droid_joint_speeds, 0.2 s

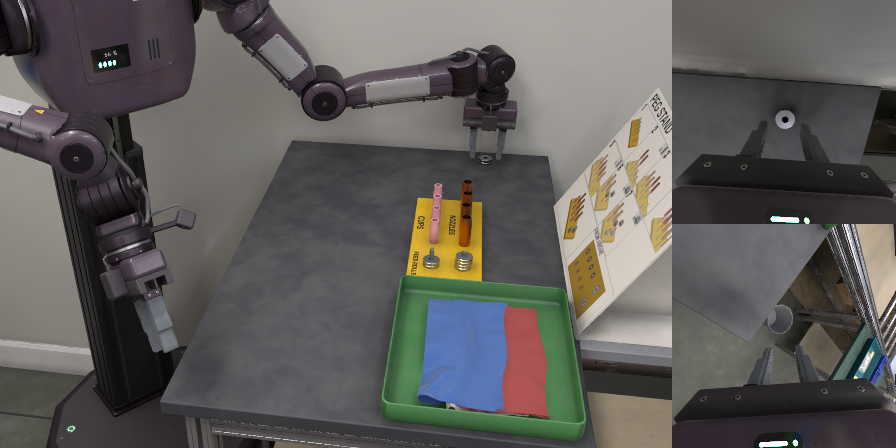R joints 101 46 -117 106 -52 -26 55, 574 -193 943, 53 0 -85, 85 0 53, 31. L joints 16 32 50 65 11 -99 64, 329 715 861, -6 7 -100, 75 66 0, 46. Torso joints 760. Base. Camera 1357 -510 1604, -68 53 -51, 62 79 -1

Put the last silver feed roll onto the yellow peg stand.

[0.00, 0.00, 0.00, 0.00, 0.00, 0.00, 0.00, 0.72, 0.00, 0.02, 0.03, -0.07, -0.01, 0.06, -0.02, 0.58, 0.000, 0.000, 0.000, 0.00]
